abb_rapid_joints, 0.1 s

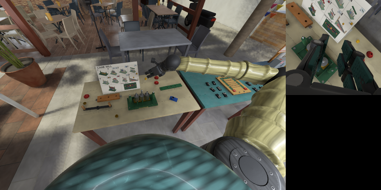R joints 90 73 88 132 62 52 39, 679 -247 368, 62 32 -72, 48 -88 1, 30. Torso joints 800. Base. Head -17 51. Camera 123 -24 843, 60 -18 -78, -29 -96 0
MoveAbsJ [90.4,73.4,87.8,131.6,62.2,51.9,39.2], vmax, fine, tool0;
g_MoveTo 29.5;
Set_torso [800.0];
Set_base [0.0,0.0,0.0];
Set_head [-17.0,50.9];

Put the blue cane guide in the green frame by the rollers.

MoveAbsJ [90.6,73.4,87.5,131.2,63.3,52.4,38.3], vmax, fine, tool0;
Set_base [0.1,0.0,0.0];
